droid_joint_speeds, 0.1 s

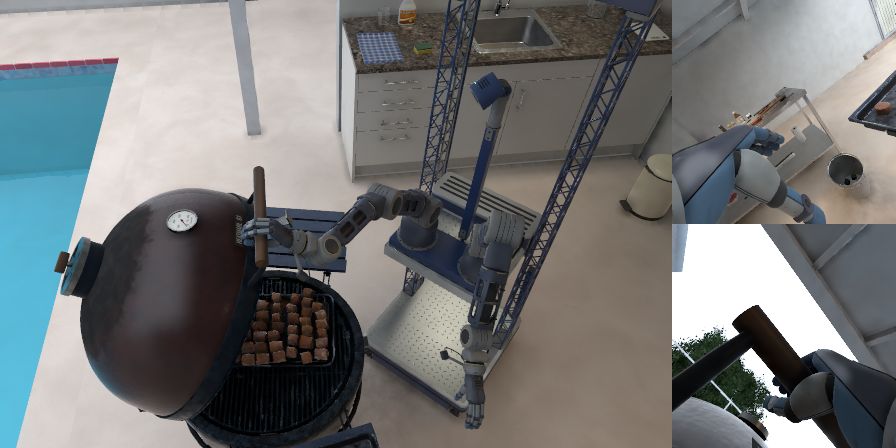R joints 3 42 11 42 47 -53 -72, 932 -254 989, 70 -71 -9, 6 -6 100, 13, tips 13 27 105, 18 52 106, 3 52 105, -11 53 102. L joints 24 30 3 113 27 -21 -2, 755 360 506, 39 1 -92, -66 -70 -29, 81, tips 12 11 103, 18 -89 104, 4 -89 105, -11 -90 102. Torso joints 593. Camera 1501 473 2016, -53 -42 -74, -62 79 0

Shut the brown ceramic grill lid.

[-0.03, -0.16, -0.02, 0.38, -0.07, -0.19, 0.17, 0.83, 0.000, 0.000, 0.000, 0.000, 0.000, 0.000, 0.000, 0.000, 0.000, 0.000, 0.000, 0.000, 0.00, 0.00, 0.00, 0.00, 0.00, 0.00, 0.00, 0.00, 0.000, 0.000, 0.000, 0.000, 0.000, 0.000, 0.000, 0.000, 0.000, 0.000, 0.000, 0.000, 0.000]
